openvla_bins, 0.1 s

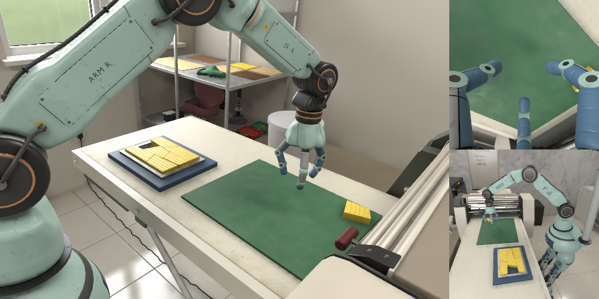R 189 66 827, -4 90 43, 79 29 -53, 67, tips 0 -41 147, 36 20 147, -36 21 147. Base. Camera 495, 4 -90 -44

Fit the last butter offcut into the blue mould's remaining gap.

148 135 119 128 125 126 120 128 128 128 128 128 128 128 128 128 128 128 128
